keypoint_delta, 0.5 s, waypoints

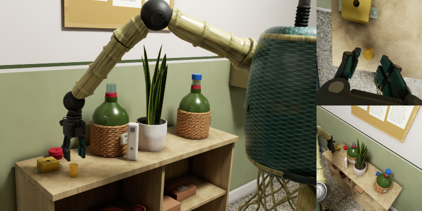R -326 565 1368, 0 100 0, 81 0 59, 53. Camera 667, 1 24 97, 100 -5 0

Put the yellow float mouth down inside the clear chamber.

R499540501499499499499500499
